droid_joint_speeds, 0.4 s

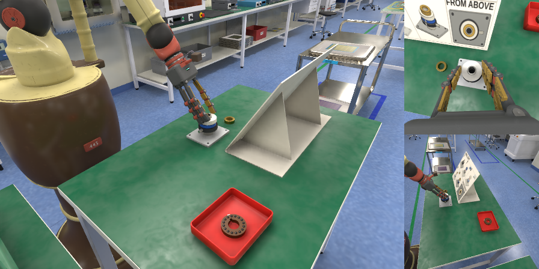R joints -43 -20 83 90 -97 18 -54, 453 283 88, 55 10 -83, 18 -98 0, 55. Torso joints 260. Camera 908 -298 486, -53 65 -55, 78 62 -3

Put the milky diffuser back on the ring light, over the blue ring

[0.01, -0.01, 0.01, 0.00, -0.01, -0.01, 0.01, 0.47, 0.000]
